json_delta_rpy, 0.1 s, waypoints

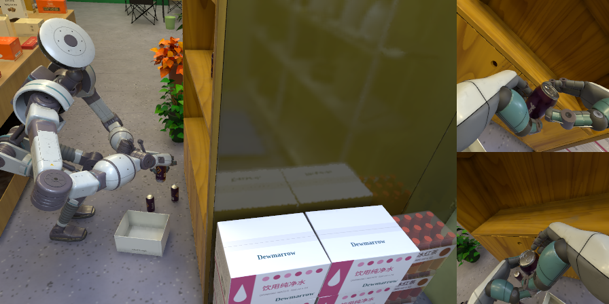R 622 -112 612, -19 70 -69, 98 18 -9, 71, tips 22 12 153, 30 104 155, 6 104 155. L 616 -106 553, 49 -82 -29, -83 -55 14, 50, tips 22 -22 153, 30 -92 154, 6 -93 154. Base. Camera 804 -1531 1657, 11 82 -56, 99 -8 7

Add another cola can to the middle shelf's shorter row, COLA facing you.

{"right": {"position": {"x": -1.4, "y": 3.3, "z": -3.1}, "thumb": {"thumb_x": 0.1, "thumb_y": -0.3, "thumb_z": 0.0}, "index": {"index_x": 0.0, "index_y": -0.4, "index_z": 0.0}, "middle": {"middle_x": -0.1, "middle_y": 0.3, "middle_z": -0.1}}, "left": {"position": {"x": -0.2, "y": 0.2, "z": 0.7}, "rotation": {"roll": 0.6, "pitch": -0.2, "yaw": 0.0}, "grip": 0.29, "thumb": {"thumb_x": 3.9, "thumb_y": -31.1, "thumb_z": -7.1}, "index": {"index_x": -1.1, "index_y": 19.2, "index_z": -4.2}, "middle": {"middle_x": 0.9, "middle_y": 11.2, "middle_z": -3.0}}, "base": {"forward": -0.2, "left": -0.2, "turn_left": 0.0}}
